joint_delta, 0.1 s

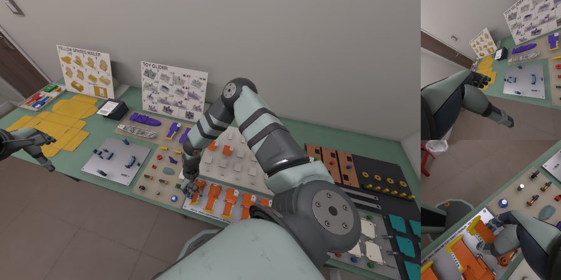R joints 99 16 37 106 28 -11 -49, 319 -89 53, -62 -23 -75, 45 68 -58, 32, tips 13 16 104, 20 60 105, 5 60 105, -9 36 47. L joints 158 28 28 113 38 -9 -16, 520 214 389, 0 0 -100, -100 0 0, 81, tips 13 10 103, 18 -89 104, 3 -89 105, -11 -90 102. Torso joints 828. Base. Head -31 54. Camera 117 -37 749, 50 -31 -81, -52 -85 0

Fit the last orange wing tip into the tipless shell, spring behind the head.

R495564501543465572467485t502523494i498488497m500489496r500500500 B500500500
